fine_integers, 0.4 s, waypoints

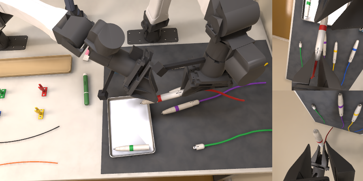R 399 278 177, 31 85 -43, -87 7 -48, 42. L 396 358 184, 15 -11 -98, -99 -6 -14, 15. Camera 672 244 758, -44 -2 -90, 3 100 -4
39877,27756,17703,-15873,12741,4180,4163,39597,35785,18395,-22574,21363,-2897,1470

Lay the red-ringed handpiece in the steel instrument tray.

40296,29180,16561,-15976,12730,4180,4160,39575,35792,18303,-22584,21378,-2888,497
